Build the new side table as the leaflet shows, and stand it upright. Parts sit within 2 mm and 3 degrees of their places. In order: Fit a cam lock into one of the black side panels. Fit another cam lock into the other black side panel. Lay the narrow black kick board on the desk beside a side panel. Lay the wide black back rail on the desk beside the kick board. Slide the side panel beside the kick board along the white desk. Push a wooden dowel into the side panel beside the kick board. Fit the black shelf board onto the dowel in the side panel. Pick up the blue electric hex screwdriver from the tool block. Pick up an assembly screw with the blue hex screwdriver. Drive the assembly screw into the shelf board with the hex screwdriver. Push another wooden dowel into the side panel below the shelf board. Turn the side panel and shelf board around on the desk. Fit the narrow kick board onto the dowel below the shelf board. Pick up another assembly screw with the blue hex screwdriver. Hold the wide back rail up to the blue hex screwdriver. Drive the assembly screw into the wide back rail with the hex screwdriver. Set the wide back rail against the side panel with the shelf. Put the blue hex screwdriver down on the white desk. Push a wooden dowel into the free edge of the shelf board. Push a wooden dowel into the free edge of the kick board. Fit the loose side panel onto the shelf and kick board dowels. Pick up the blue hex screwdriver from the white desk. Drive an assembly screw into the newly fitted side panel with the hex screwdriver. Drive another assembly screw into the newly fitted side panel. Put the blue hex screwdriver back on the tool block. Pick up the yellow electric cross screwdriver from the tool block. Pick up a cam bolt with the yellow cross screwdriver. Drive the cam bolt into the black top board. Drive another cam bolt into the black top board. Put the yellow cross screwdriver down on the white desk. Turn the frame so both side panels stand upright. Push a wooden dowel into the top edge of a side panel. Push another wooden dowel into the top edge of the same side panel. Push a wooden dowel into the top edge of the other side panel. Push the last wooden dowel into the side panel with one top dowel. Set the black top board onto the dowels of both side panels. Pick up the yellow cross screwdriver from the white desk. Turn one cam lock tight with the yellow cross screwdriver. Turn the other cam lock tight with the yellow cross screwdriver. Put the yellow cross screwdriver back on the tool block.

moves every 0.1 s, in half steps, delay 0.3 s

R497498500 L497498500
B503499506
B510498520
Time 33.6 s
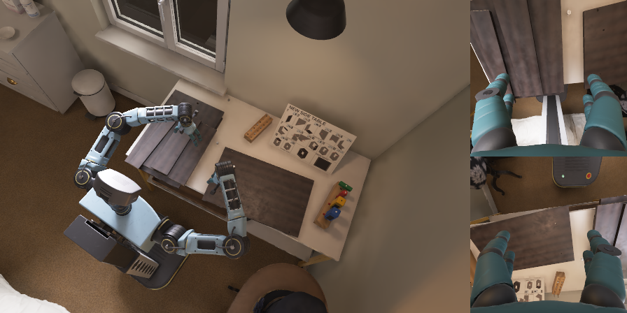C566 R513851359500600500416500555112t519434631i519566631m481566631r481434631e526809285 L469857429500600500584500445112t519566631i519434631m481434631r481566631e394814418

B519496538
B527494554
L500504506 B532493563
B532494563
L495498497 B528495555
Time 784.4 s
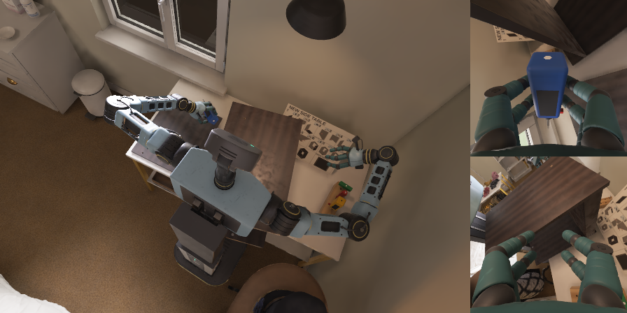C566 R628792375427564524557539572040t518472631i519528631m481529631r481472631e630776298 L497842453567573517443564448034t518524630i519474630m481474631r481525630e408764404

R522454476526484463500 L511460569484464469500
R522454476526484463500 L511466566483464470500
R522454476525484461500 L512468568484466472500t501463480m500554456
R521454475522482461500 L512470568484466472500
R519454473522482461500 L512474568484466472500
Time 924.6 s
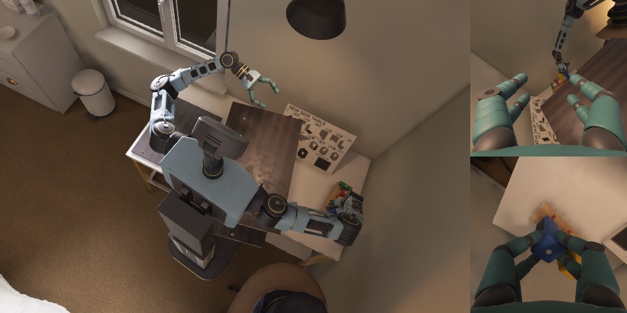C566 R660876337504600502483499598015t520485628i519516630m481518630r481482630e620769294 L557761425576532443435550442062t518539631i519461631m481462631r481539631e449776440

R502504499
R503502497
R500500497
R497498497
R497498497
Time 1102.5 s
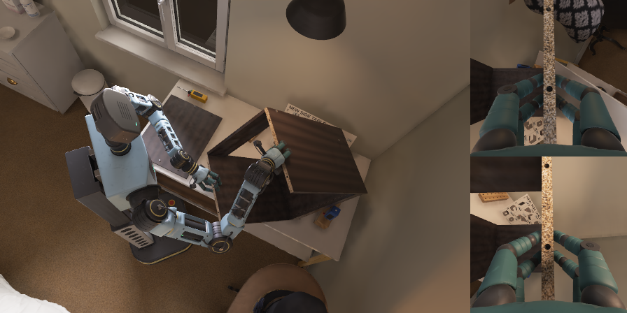C566 R568762369553550569559420512007t519487630i519511630m481511631r481488631e508792290 L507847358575551458440580489007t518512630i519489631m481489630r481512631e424817445

R527468483500520518500 L478422539500520518500
R527472483501520520500 L481422539500520518500
R526476484503520519500 L481422539500518518500
R522480486503520519500 L482424541500518518500
R522484489503518519500 L480424545500518518500
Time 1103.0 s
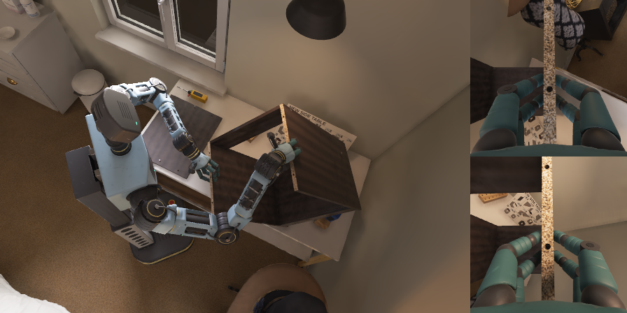C566 R576758369554558561570429505007t519487630i519511630m481511631r481488631e513784297 L503833365562559448430571496007t518512630i519489631m481489630r481512631e430803459

R521488490502518522500 L480424548501518520500
R519492489504518523500 L479420549501518520500i500548451m500547452r500451450
R515496487504518523500 L476418549502518522500
R513504487506518523500 L479424549502518522500
R515510490506518523500 L483426551504518523500
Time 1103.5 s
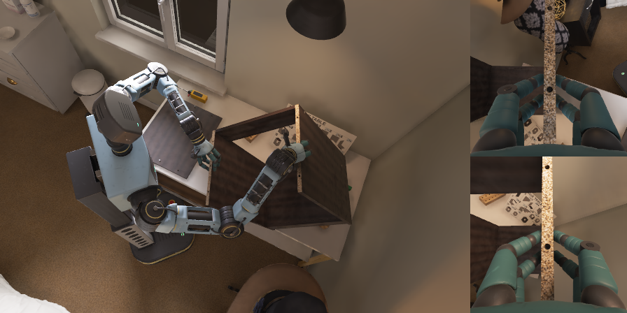C566 R584756367554565554579439495007t519487630i519511630m481511631r481488631e516776301 L503822374546567442421560506007t518512630i519489630m481488631r481512631e432788468

R515516493506518523500 L488428554504518523500
R519526489506520526500 L494428558504518523500
R529544481508520528500 L498424557505518525500e520454502
R538560476509520529500 L507430549506518526500
R538560476512516527500 L515436542509516526500
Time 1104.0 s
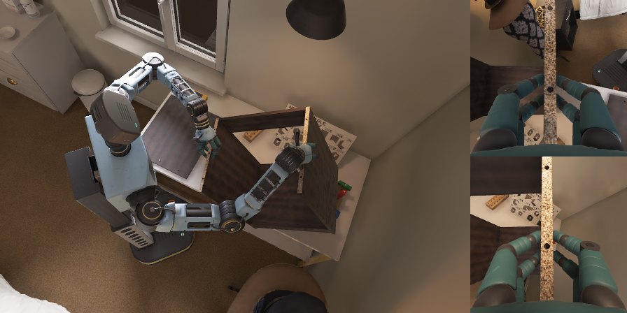C566 R587755365549571550586452484007t519487630i519511630m481511631r481488631e517771305 L500810383528574439414547518007t518513630i519489630m481488631r481512631e432778472

R513548484511516525500 L508452540509516524500
R496550495509514524500 L498462544508514522500
R490552506509512524500 L493466548508514522500
R491556511509510524500 L496472548508512519500
R495558509510510521500 L503478541508510519500
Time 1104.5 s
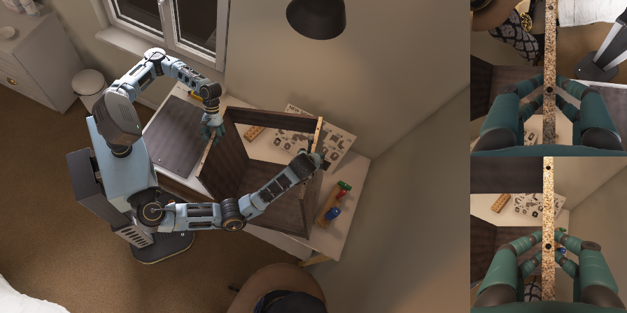C566 R596765360542577547590469470007t519488629i519512630m481512630r481488630e517769307 L502798393506580440410530531007t518513630i519489630m481488630r481512631e436770472

R497556505510508518500 L507482533508508516500
R494546502510506515500 L506488523508508516500
R490540503509504514500 L503492519507506512500
R484534506509504514500 L497494515506506510500
R482528510506502510500 L493496516505504509500
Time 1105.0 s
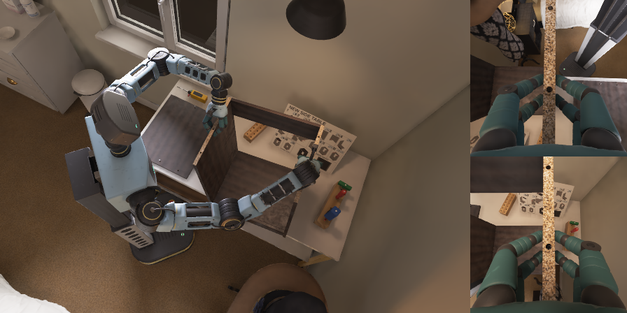C566 R597778359534581548591485460007t519489629i519512630m481512631r481489630e516773307 L502793402489582445409514539007t518513630i519489630m481489630r481512631e442766469

R480522514505502509500 L492498515
R482516513505500506500 L493498514504502505500
R483510511505500506500 L495498509503502503500
R484508508 L495498507503502503500
R485504507504500505500 L494500505503502503500
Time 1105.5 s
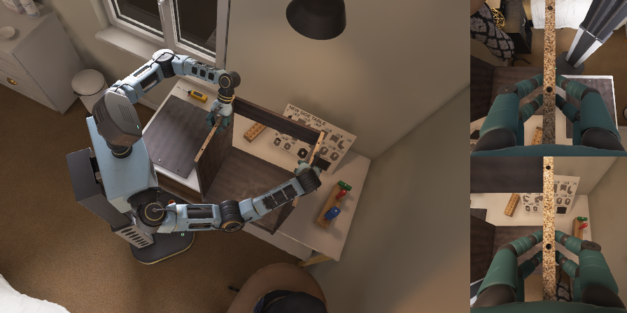C566 R598788358528582550590496457007t519489629i519512630m481512631r481489630e516776307 L504792404479583449410504543007t518513629i519489631m481489630r481512631e446764466

R482494507
hold
R484492506503498500500
hold
hold
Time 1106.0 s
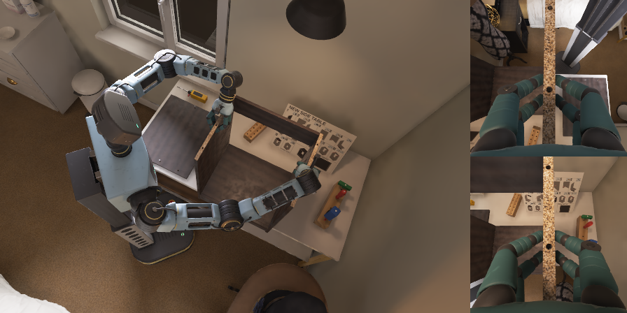C566 R598792359525582552590500456007t519489629i519512630m481512631r481489630e515777308 L504792406475584451410499544007t518513629i519489631m481489630r481512631e448764464

hold
R489488499500500500500
hold
hold
hold
R490488498500500500500
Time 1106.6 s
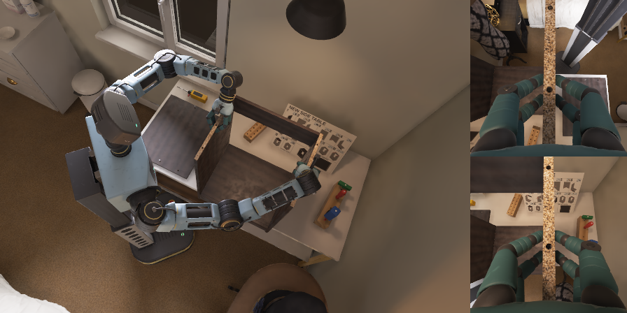C566 R598792359525582552590500457007t519489629i519512630m481512631r481489630e515777308 L504792406475584451410499544007t518513629i519489631m481489630r481512631e448764464

hold
hold
hold
R490488498
hold
